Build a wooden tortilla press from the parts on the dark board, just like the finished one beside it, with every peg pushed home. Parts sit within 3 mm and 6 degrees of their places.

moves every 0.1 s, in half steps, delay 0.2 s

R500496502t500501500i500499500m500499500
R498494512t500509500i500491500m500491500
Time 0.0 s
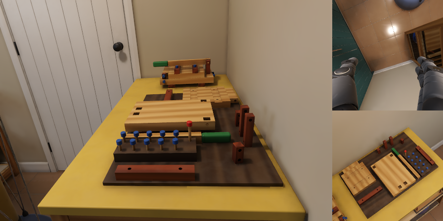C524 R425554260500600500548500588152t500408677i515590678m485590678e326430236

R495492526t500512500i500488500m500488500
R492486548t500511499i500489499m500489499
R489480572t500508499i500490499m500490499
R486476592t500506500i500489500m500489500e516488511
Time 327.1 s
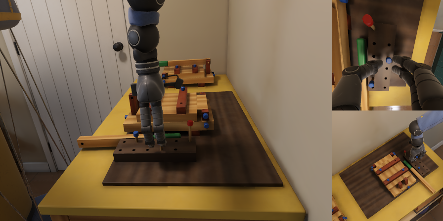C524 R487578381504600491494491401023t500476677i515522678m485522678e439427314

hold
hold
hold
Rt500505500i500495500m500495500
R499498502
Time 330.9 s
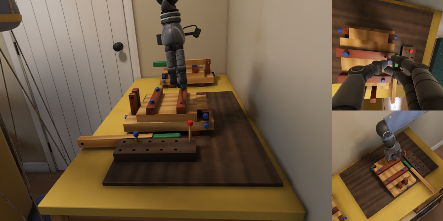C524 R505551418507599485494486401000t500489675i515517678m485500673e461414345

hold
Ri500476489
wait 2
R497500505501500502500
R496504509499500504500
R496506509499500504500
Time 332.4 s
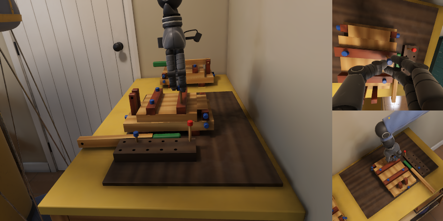C524 R505554420503599486494486401000t500489675i515517678m485500673e462417347

R498522501
R496520501t500519490i500483494
R494518500
R494514500t500517491m500491497
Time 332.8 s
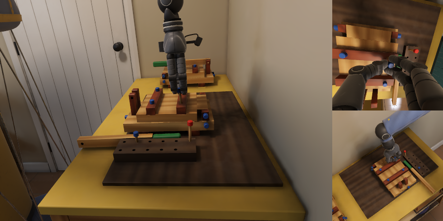C524 R505558420503599486494486401000t500492674i515503672m485502674e463419348

R496512499
hold
Ri500495499m500490496
R496508501t500516491
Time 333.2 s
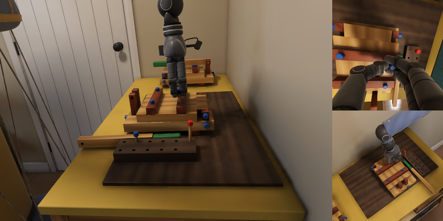C524 R505560420504599486494486401000t500494674i515501672m485502674e463420348

hold
hold
hold
hold
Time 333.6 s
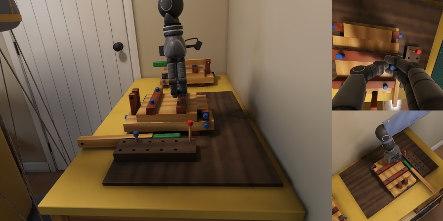C524 R505560420504599486494486401000t500494674i515501672m485502674e463420348

R496506499
hold
Rm500490496
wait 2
R498496501500500500500
hold
Rt500517491m500489496
R496498501
R496496501i500494498
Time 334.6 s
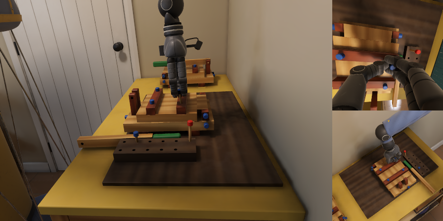C524 R505560420503599486494486401000t500493674i515501673m485502674e463420348

Rm500489495
hold
hold
Ri500495497m500490495
Rt500513492i500498499m500493497
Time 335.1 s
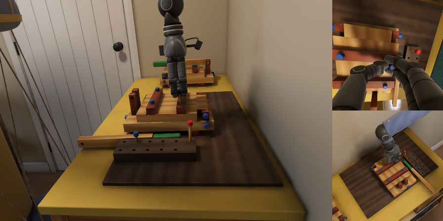C524 R505560420503599486494486401000t500493674i515501673m485502675e463420348

Rt500499497i500510502m500506500
Rt500483501i500520504m500517502
Rt500478502i500525505m500518503
R498496501t500482503i500525506m500523504
Rt500492501i500523505m500520503
Rt500499501i500519504m500517502
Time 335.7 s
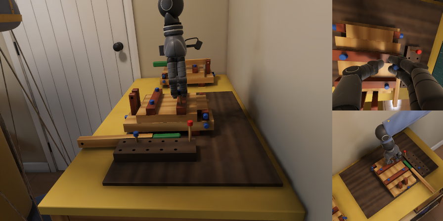C524 R505560421503599486494486401025t500473676i515519676m485521677e463420348

hold
Ri500498500m500498500
Ri500492499m500493500
Rt500501500
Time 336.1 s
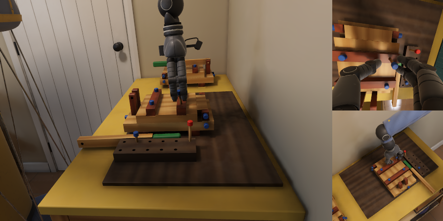C524 R505560419503599486494486401036t500473677i515532679m485531679e463420348

Ri500495499m500496500
Rt500501500i500497499m500498499
R496494501t500502499i500497499m500497499
R496488501t500508497i500493498m500493498
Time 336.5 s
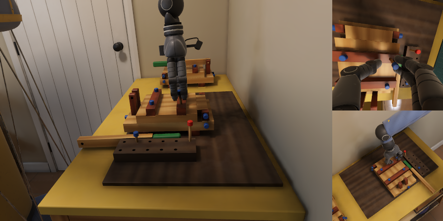C524 R505560420503599486494486401029t500474677i515525678m485525678e463420348

R496474501t500503499i500498499m500498499
R497458503t500508498i500494498m500494498
R498450501502500499500t500512496i500491497m500491497
R499452496506500500500i500491497
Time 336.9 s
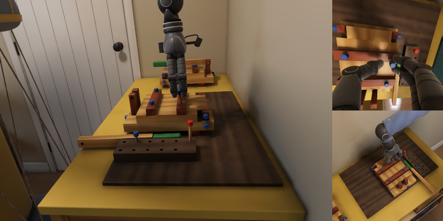C524 R505555420504599486494486401019t500479675i515522677m485521677e462417347

R497468482517500502500t500492503i500504502m500505502
R497488466530500503500
R496502453540500502500i500507503m500507503
R498508451542500504500
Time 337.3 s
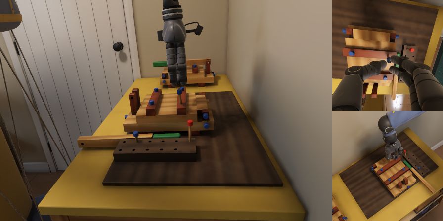C524 R505549416503600498494498400017t500480675i515520677m485520677e455416334

R497510464533500502500
R498510484518500499500
R500508498508500500500
hold
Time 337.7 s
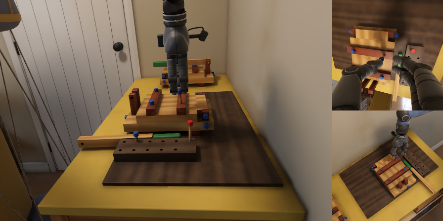C524 R505551409501598520495520402023t500476676i515522678m485522678e442421316

R496498501500500500500
hold
hold
hold
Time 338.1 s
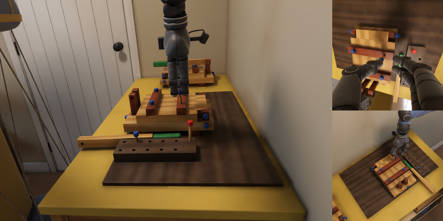C524 R505551409501598521494521402023t500476676i515522678m485522678e441421315

R499498502
R499502504
R499506504
R499508502
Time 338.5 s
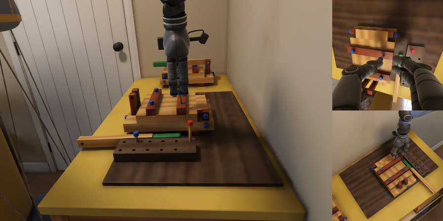C524 R505552409501598521494521402023t500476676i515522678m485522678e441421316

R497508503e508502508
R497512503
R497516505
R497518503
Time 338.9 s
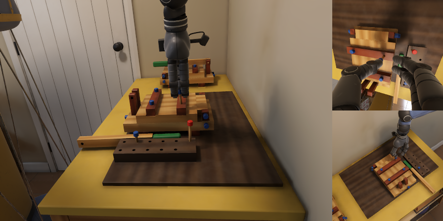C524 R505553410502598522494522403025t500475676i515522678m485522678e442421316

R499518502t500502500
R497518503
R497518503t500502501
R497518503
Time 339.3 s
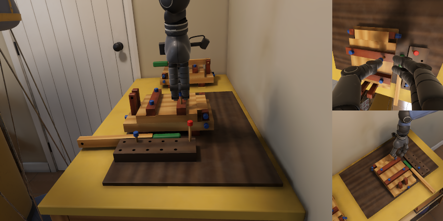C524 R506556410502597522494522403024t500476676i515522678m485522678e442423317

R497518503t500501501
R497522503
R498498501500500500500
R496494499498500501500
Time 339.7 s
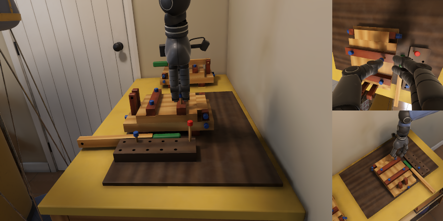C524 R506557411502597523494523403023t500477676i515522678m485522678e442424317

hold
Rt500499500
R497494503
hold
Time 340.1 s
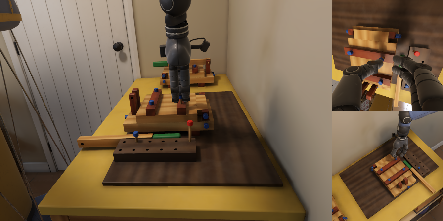C524 R506557410501597522494523403023t500477677i515522678m485522678e442423317

R496498501498500501500
R496494501
R498488501498500501500
R498482507494500500500
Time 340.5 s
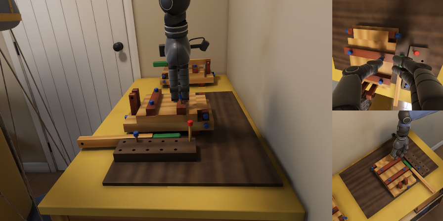C524 R505556410501598522494522403024t500476677i515522678m485522678e442423317

R498478517487500499500
R499482529480500501500
R501488535474500503500
R501496535474500503500
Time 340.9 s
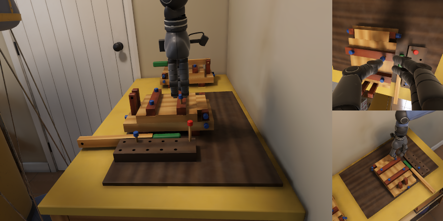C524 R505553414501599511494511401024t500476677i515522678m485522678e447420323

R501500527480500501500
R497500513487500499500
R497496503494500500500
hold
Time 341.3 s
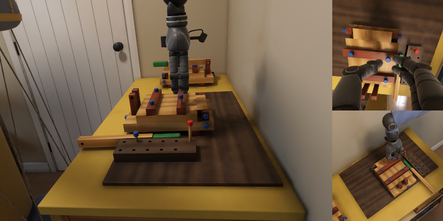C524 R506553418500600499494499400024t500476677i515522678m485522678e456419336

hold
hold
hold
hold
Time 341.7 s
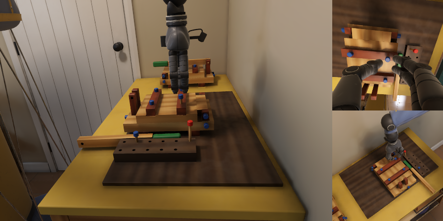C524 R506553417500600498494498400024t500476677i515522678m485522678e456418337

hold
hold
hold
hold
hold
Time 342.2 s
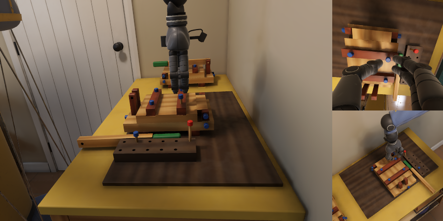C524 R506553417500600498494498400024t500476677i515522678m485522678e456418337

R498498501
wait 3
R497498497504494501500
R497498490509488502500
R502502477519476501500
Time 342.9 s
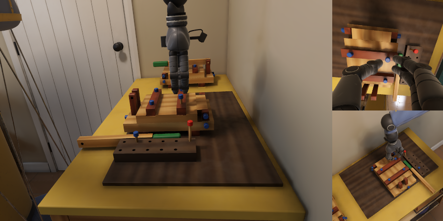C524 R506553417499600500496499400024t500476677i515522678m485522678e456419335

R505506470530464503500
R506510467532460504500
R508510475530466503500e469510460
R503510489519480501500e487510481
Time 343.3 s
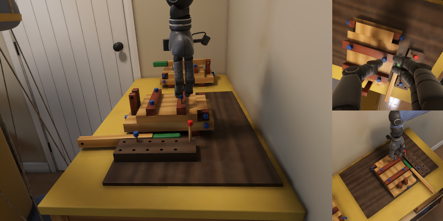C524 R507555412495598517519517403024t500476677i515522678m485522678e448421324

R500508498508492500500
hold
R498496500
R498496499500500500500
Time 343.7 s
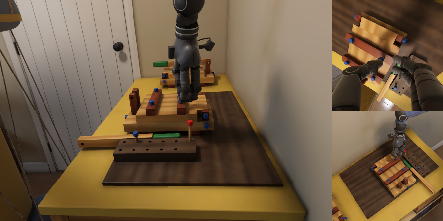C524 R508557410492597525527526407024t500476677i515522678m485522678e446422321

hold
R498498501
R497502503
R499506502
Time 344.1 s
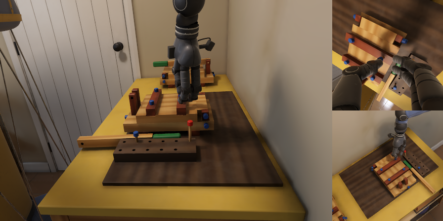C524 R508557410492597525527526407024t500476677i515522678m485522678e446422321

R499508502502500499500
R499512502
R498516501
R499518502
